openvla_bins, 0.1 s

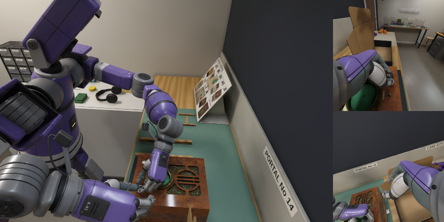R -54 177 415, 38 23 90, 83 34 -44, 17, tips 15 24 125, 15 69 126, 6 44 74, -10 40 66. L -88 250 646, -59 73 36, -23 -57 79, 9, tips 15 -29 124, 15 -62 125, 7 -43 74, -10 -40 66. Base. Camera 1641, 2 -81 -58

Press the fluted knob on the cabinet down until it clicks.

128 128 128 128 128 128 46 128 128 128 128 128 128 128 128 128 128 128 128 128 128 128 128 128 128 0 129 126 127 129 130 127 128 128 128 128 128 128 128 128 128
